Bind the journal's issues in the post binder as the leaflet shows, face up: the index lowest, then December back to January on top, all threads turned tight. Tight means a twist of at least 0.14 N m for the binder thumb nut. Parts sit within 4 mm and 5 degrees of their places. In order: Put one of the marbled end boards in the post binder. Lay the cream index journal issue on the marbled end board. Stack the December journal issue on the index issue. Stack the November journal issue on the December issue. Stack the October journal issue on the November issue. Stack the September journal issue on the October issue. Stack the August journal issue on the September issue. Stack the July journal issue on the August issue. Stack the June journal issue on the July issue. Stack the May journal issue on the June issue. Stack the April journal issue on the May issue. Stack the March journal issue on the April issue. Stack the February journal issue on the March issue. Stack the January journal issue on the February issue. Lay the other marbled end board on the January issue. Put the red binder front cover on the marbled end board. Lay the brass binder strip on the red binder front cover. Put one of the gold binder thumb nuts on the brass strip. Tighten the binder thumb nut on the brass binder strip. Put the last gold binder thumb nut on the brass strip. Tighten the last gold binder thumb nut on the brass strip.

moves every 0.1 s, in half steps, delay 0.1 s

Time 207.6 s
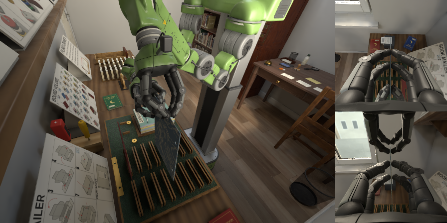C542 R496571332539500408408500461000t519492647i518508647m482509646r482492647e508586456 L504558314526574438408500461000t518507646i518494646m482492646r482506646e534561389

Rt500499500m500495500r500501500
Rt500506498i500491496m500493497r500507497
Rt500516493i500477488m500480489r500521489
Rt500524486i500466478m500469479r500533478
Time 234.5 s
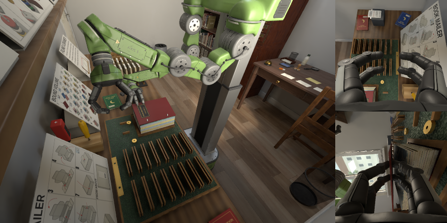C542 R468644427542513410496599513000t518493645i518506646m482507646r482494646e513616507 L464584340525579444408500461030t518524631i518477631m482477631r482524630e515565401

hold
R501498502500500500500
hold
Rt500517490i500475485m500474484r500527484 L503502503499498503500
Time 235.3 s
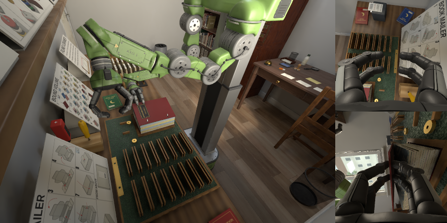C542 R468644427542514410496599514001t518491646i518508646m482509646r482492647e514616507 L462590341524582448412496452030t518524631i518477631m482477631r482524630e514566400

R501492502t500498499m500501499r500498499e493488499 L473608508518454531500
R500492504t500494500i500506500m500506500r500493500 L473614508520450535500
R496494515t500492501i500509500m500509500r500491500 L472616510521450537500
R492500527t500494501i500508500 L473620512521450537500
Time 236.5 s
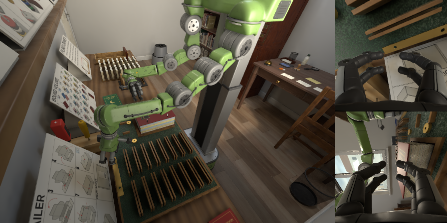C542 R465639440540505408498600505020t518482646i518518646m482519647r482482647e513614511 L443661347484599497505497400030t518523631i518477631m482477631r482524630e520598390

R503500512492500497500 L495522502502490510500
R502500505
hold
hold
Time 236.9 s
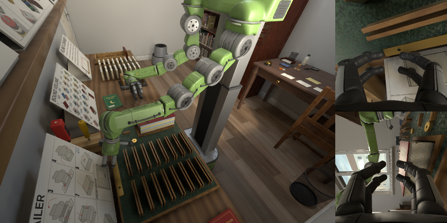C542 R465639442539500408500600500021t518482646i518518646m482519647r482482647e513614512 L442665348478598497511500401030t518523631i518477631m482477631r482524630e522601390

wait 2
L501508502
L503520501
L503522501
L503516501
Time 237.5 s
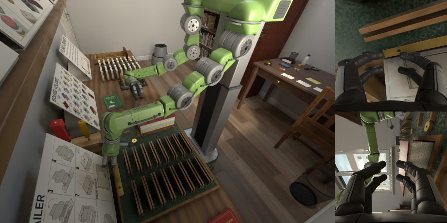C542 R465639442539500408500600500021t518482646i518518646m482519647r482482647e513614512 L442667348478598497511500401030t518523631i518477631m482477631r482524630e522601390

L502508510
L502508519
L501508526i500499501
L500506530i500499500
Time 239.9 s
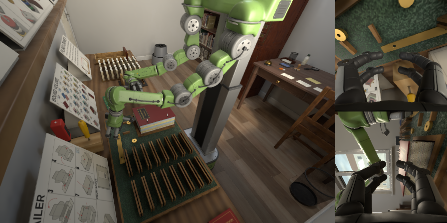C542 R465639442539500408500600500021t518482646i518518646m482519647r482482647e513614512 L439659382480598500489497401030t518523631i518477631m482477631r482524630e524611407

L515498465493590488500
L516498467491592489500
L516496467491592489500
L517500469491588489500
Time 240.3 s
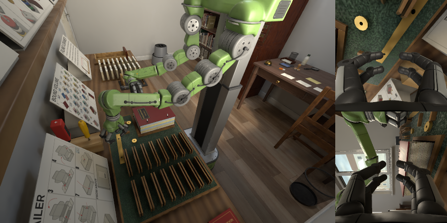C542 R465639442539500408500600500021t518482646i518518646m482519647r482482647e513614512 L442659375490599503431496427030t518523631i518477631m482477631r482524630e520604401

L518514470492576491500
L515528474492562492500
L511534480496536495500
L506530489
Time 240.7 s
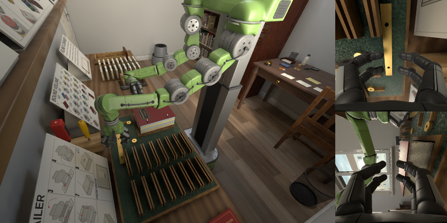C542 R465639442539500408500600500021t518482646i518518646m482519647r482482647e513614512 L446662368499600501403499475030t518523631i518477631m482477631r482524630e517600399

L505518498
L503504501
hold
hold
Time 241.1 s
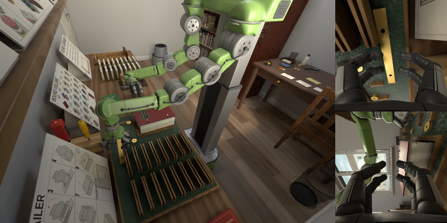C542 R465639442539500408500600500021t518482646i518518646m482519647r482482647e513614512 L446666367500600500402500480030t518523631i518477631m482477631r482524630e517599398

L507504501500492500500
L513508499500484500500
L514512498500480500500
L513512499500482500500
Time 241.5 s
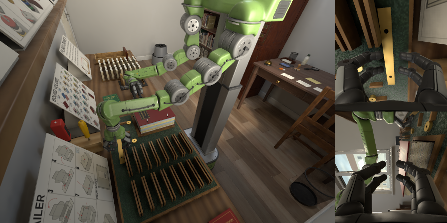C542 R465639442539500408500600500021t518482646i518518646m482519647r482482647e513614512 L447668366500600500404500473030t518523631i518477631m482477631r482524630e518601398

L509514500500488500500
L507514501
L503510501
L503504501
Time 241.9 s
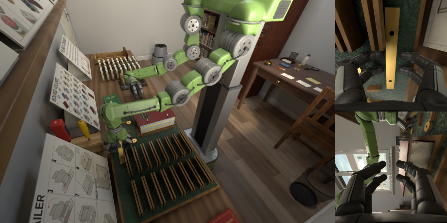C542 R465639442539500408500600500021t518482646i518518646m482519647r482482647e513614512 L448671366500600500406500466030t518523631i518477630m482477630r482524630e519602398

hold
Lm500499500
Lt500498500i500502500m500502500r500497500
L503502501t500495500i500505500m500505500r500495500
L503500501
Lm500505500r500495500
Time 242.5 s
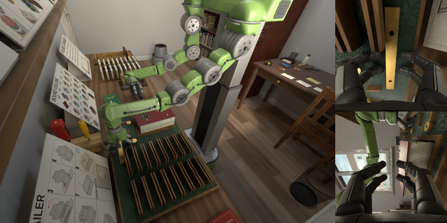C542 R465639442539500408500600500021t518482646i518518646m482519647r482482647e513614512 L448671366500600500406500466028t518521630i518478630m482478630r482522630e519602398

Lt500498500i500504500m500505500r500495500
Lt500498500i500504500
Lt500498500i500504500m500499500r500495500
Lt500497500i500500501r500501500
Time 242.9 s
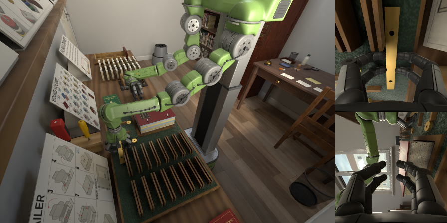C542 R465639442539500408500600500021t518482646i518518646m482519647r482482647e513614512 L448671366500600500406500466019t518518630i518482630m482483630r482517630e519602398

Lt500499499i500503498m500504498r500497498
Lt500498498i500505497m500507497r500495497
Li500506498m500507498r500494498
hold
hold
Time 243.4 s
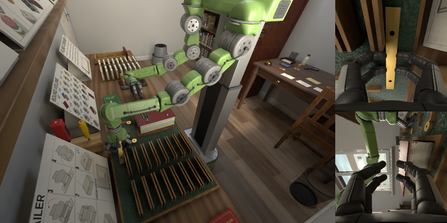C542 R465639442539500408500600500021t518482646i518518646m482519647r482482647e513614512 L448671366500600500406500466017t518516630i518484630m482483630r482516630e519602398

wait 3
L503500501
hold
L504496500
L504494500
L503488501i500505498r500493497
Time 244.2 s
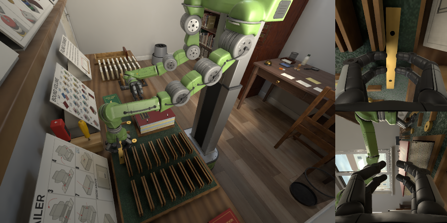C542 R465639442539500408500600500021t518482646i518518646m482519647r482482647e513614512 L449670366500600500406500466016t518517630i518484630m482484630r482516631e519602398

L501480502t500497499i500506497m500506497
L501462502m500507497r500492496
L503442501t500496498i500508496m500508496r500491495
L503416501t500495498m500509496r500490495
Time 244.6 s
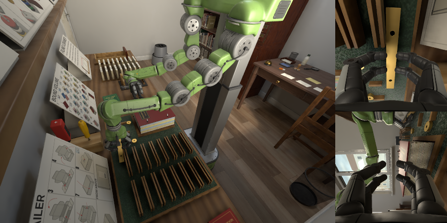C542 R465639442539500408500600500021t518482646i518518646m482519647r482482647e513614512 L448665366500600500406500466016t518517630i518484630m482484630r482516631e519602398

L505398502i500509495m500510495r500489494
L508388503500496500500i500510495r500488494
L515396509499488498500t500494497i500511494m500511494r500487493
L531432521501470497500m500512494
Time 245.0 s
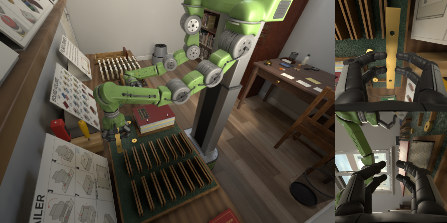C542 R465639442539500408500600500021t518482646i518518646m482519647r482482647e513614512 L449645367499600500407499464016t518517630i518484630m482484630r482516631e519599398

L549474533502454499500t500493496i500513493m500513493r500486492
L560496537502446499500t500492496i500513492r500485491
L561498539501444497500i500514492m500514493r500484491
L559500540501444497500t500491495i500515491m500515492r500483490
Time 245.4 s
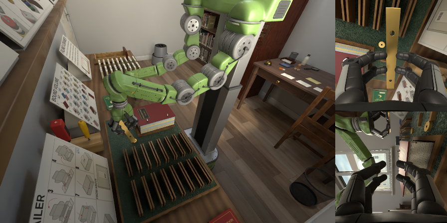C542 R465639442540500408500600500021t518482646i518518646m482519647r482482647e513614512 L459639373499600500423499436016t518516630i518484630m482484630r482516631e525603401

L559500540501446497500
L560500537501446497500i500516491m500516491
L560500537502444499500
L561500539502444499500
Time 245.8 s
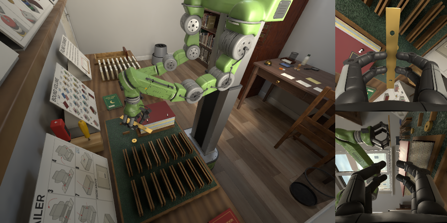C542 R465639442540500408500600500021t518482646i518518646m482519647r482482647e513614512 L471639381499600500454499411016t518517630i518484630m482484630r482516631e536605407

L561500539501444497500
L560500537501444497500
L560500537501444497500
L560500537502444499500
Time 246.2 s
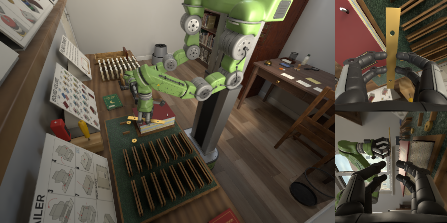C542 R465639442540500408500600500021t518482646i518518646m482519647r482482647e512614512 L483639389499600500492500400016t518517630i518484630m482484630r482516631e549605414

L558500538502444499500
L558504538499446498500
L554510533501452497500
L536526521501468497500e539510514
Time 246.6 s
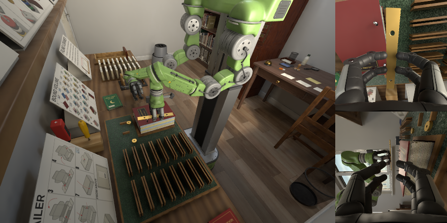C542 R465639442540500408500600500021t518482646i518518646m482519647r482482647e512614512 L495639396499600499531500405016t518517630i518484630m482484630r482516631e562605419

Re500500500 L516536511501486497500e518518507
L506526504e505512502
L502508499
hold
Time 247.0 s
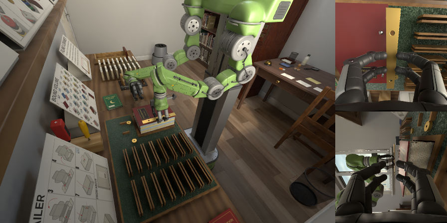C542 R465639442539500408500600500021t518482646i518518646m482519647r482482647e512614512 L498645398500600500540500409016t518517630i518484630m482484630r482516631e567608421

hold
L495500519r500482489
L488504532497500499500e494498507
L489508529e496496506
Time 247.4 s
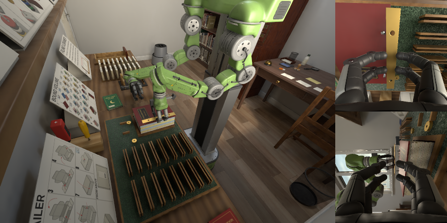C542 R465639442539500408500600500021t518482646i518518646m482519647r482482647e512614512 L497645400501600500540500408016t518517630i518484630m482484630r482516631e567608421

L492510517e499498503
L499514507e501504502
L501514502e503504501
L504516500
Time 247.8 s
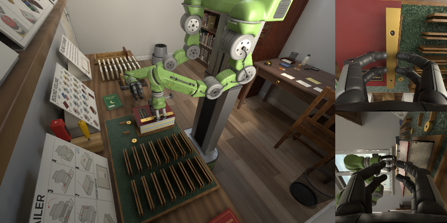C542 R465639442539500408500600500021t518482646i518518646m482519647r482482647e512614512 L495648403501600499540498408016t518517630i518484630m482484630r482516631e566608422

L503518501
L503512501
hold
hold
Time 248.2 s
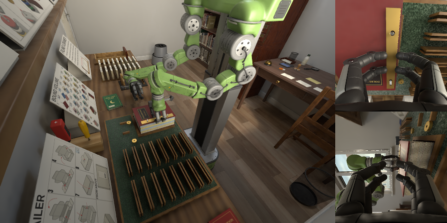C542 R465639442539500408500600500021t518482646i518518646m482519647r482482647e512614512 L495651404501600499540499408016t518517630i518484630m482484630r482516631e567610422

R498498495506490515500t500497500i500503500m500503500r500496500 Lt500493496i500512493m500512494r500486492
R495498489513480529500t500492500i500508500m500508500r500492500 Lt500498499i500504498m500504498r500495498
R489496481523466547500 Lt500501500i500499500m500499500r500501500
R489496474531456561500 Lt500502500
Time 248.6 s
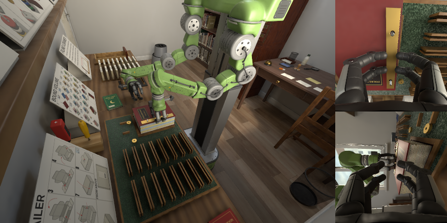C542 R464640441547511413486599505029t518477646i518522646m482523647r482478647e509612510 L496651404501600499540498408016t518517631i518484631m482484630r482516631e567610422

R484492470534448572500m500502500 Lt500503500i500497500m500498500r500503500
R486494469536446576500 Lt500504500i500495500m500495500r500505500
R488494468536446576500 L504498498t500508501i500490500m500491500r500509500
R491494469536446576500 L502492499i500492500
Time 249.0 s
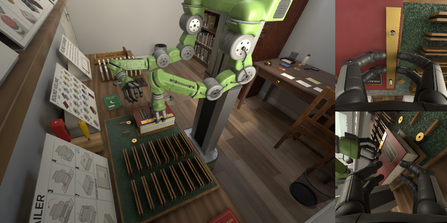C542 R461641435557558442436576512036t518474646i518526646m482526647r482474647e498603501 L495651404501600499540498408023t518520631i518481631m482481630r482520631e567610422

R493496468536446576500e511464436 L503486501t500505500m500494500e496498500
R494496467537446578500 L503478501e496488500
R494498467536444576500 L504462498e495474498
R493502468531440571500 L507450490e497464497
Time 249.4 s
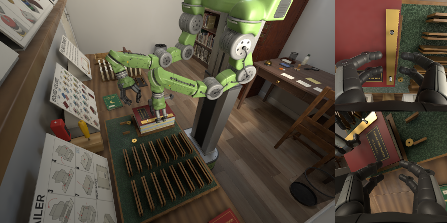C542 R458641430530594481404529493036t518474646i518526646m482526647r482474647e500597488 L495648403501600499540499408036t518526631i518474631m482474630r482526631e567608422

R488502468519428553500e520524467 L521456454e500470491
R485502465510414533500e511492465 L536472414e504486485
R482504464505404515500e493486468 L547488389e505488481
R482506464501400506500e492494482 L552496379e500498476
